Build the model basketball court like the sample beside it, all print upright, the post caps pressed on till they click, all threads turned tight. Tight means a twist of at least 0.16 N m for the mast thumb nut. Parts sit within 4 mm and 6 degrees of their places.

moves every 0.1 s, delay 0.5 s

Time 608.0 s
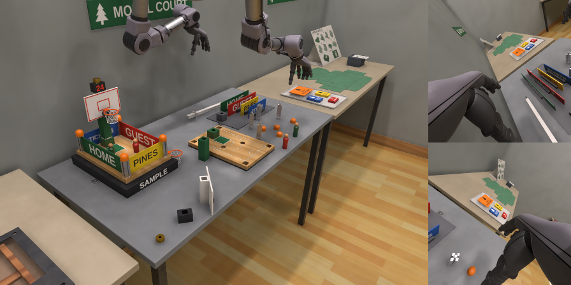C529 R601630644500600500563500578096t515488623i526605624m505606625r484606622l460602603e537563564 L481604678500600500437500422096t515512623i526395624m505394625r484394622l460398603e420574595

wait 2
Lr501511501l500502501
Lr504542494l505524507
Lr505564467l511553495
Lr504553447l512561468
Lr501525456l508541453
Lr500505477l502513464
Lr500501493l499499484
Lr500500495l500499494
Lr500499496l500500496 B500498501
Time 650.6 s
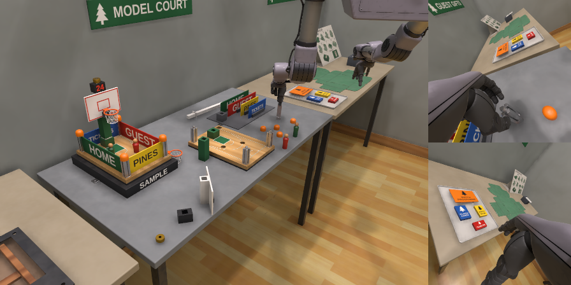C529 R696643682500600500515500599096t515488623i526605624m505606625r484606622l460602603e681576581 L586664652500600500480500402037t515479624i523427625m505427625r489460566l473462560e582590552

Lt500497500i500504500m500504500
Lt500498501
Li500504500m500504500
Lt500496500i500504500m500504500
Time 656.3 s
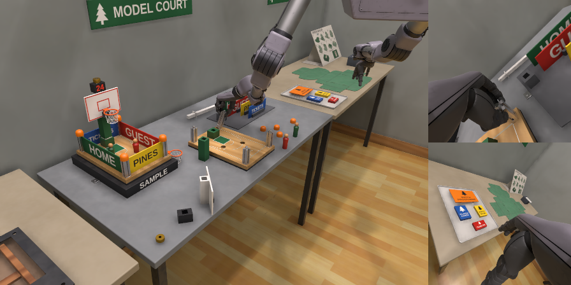C529 R696643682500600500515500599096t515488623i526605624m505606625r484606622l460602603e681576581 L510663613481598501574515435016t515469624i522438625m505438624r488457556l472460551e545576528

hold
hold
hold
L500499500t501486496i499508497m500506498
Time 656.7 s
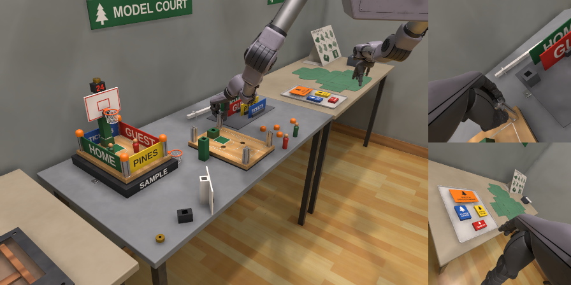C529 R696643682500600500515500599096t515488623i526605624m505606625r484606622l460602603e681576581 L506666613496600502576504435016t515469624i522438625m505438625r488457556l472460551e538573529

Lt500495499i500503499m500502499
Lt500501500i500499500m500499500
L500499500
Li500499500m500499500
L499498500t500500499i500499500
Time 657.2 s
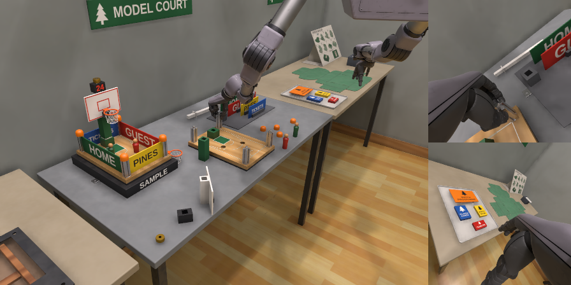C529 R696643682500600500515500599096t515488623i526605624m505606625r484606622l460602603e681576581 L505667613499600502576502435016t515469624i522438625m505438625r488457556l472460551e538572530

L500492500t500502500i500497500m500497500
L500482500t500507500i501493500m500494500r500501503l500501502
L500468500500501500500t500508500i501493500m500493500r500502506l500501504
L502457500500503500500t500502500i500499500m500498500r500502508l500501504
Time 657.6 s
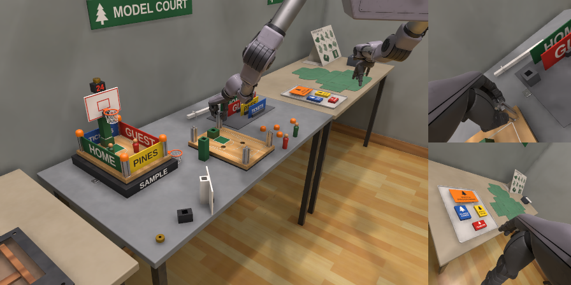C529 R696643682500600500515500599096t515488623i526605624m505606625r484606622l460602603e681576581 L506666613499600502576502435020t515472624i522436625m505437625r488457556l472460551e537572530

L511462499500508500500t500502500i500498500m500497500l500501505
L520474497500514500500t500502500i500497500m500497500r500500504l500501504
L526488496500518500500l500501504
L525498496500519500500r500500502
